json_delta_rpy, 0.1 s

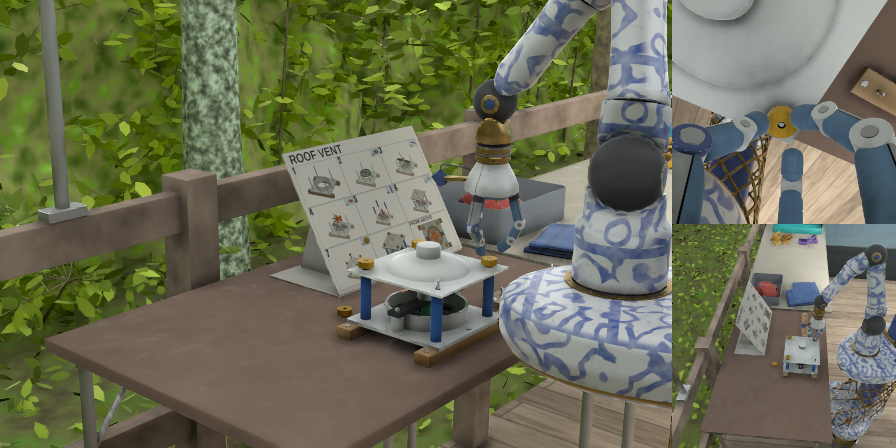R 283 -176 159, 0 -1 -100, -45 -90 1, 27, tips 0 -22 147, 21 2 145, -15 17 146. Base. Camera 44 1471 665, 29 -92 -27, -95 -30 0

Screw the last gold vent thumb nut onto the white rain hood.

{"arm": {"position": {"x": 9.9, "y": 0.6, "z": 11.6}, "rotation": {"roll": -0.1, "pitch": -0.1, "yaw": 1.8}, "grip": 0.28, "index": {"index_x": -0.2, "index_y": 2.0, "index_z": 0.0}}}
